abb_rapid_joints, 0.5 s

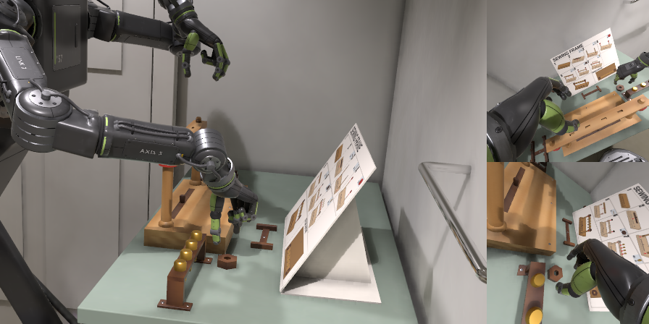R joints 52 45 -64 75 94 -54 -51, 535 -224 73, 1 1 -100, 43 90 1, 37, tips 15 11 124, 15 82 126, 6 44 74, -10 40 66, -22 39 60. L joints 76 40 -56 132 62 -97 84, 410 75 357, 0 -29 -96, -100 2 0, 54, tips 15 -13 124, 23 -82 126, 7 -81 125, -10 -40 66, -22 -39 59. Torso joints 461. Base. Camera 694 -1436 547, -11 96 -25, 99 13 7
T_ROB_R: MoveAbsJ [52.2,45.3,-63.8,74.9,94.0,-54.0,-50.7], vmax, fine, tool0;
T_ROB_R: g_MoveTo 37.2;
T_ROB_R: Set_thumb [15.0,10.8,124.3];
T_ROB_R: Set_index [15.0,82.0,125.7];
T_ROB_R: Set_middle [5.8,44.0,74.1];
T_ROB_R: Set_ring [-10.3,40.2,65.7];
T_ROB_R: Set_little [-21.7,39.5,59.6];
T_ROB_L: MoveAbsJ [76.3,40.4,-55.8,132.4,61.9,-96.5,84.5], vmax, fine, tool0;
T_ROB_L: g_MoveTo 53.9;
T_ROB_L: Set_thumb [15.3,-12.5,124.2];
T_ROB_L: Set_index [23.4,-81.5,125.6];
T_ROB_L: Set_middle [6.8,-81.3,125.2];
T_ROB_L: Set_ring [-10.2,-40.2,66.1];
T_ROB_L: Set_little [-21.7,-38.9,59.2];
Set_torso [461.5];
Set_base [0.0,0.0,0.0];

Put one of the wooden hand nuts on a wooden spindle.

T_ROB_R: MoveAbsJ [49.8,41.4,-63.5,68.2,94.7,-52.9,-56.7], vmax, fine, tool0;
T_ROB_R: g_MoveTo 37.1;
T_ROB_R: Set_thumb [14.8,11.2,124.8];
T_ROB_R: Set_index [15.1,81.8,125.7];
T_ROB_R: Set_middle [5.8,44.0,74.0];
T_ROB_R: Set_ring [-10.3,40.2,65.5];
T_ROB_R: Set_little [-21.1,39.6,58.9];
T_ROB_L: Set_thumb [15.4,-11.9,124.2];
T_ROB_L: Set_index [23.4,-81.1,125.7];
T_ROB_L: Set_middle [6.9,-81.5,125.1];
T_ROB_L: Set_ring [-10.2,-40.3,65.8];
T_ROB_L: Set_little [-21.1,-38.9,58.9];
Set_base [0.0,0.1,0.0];
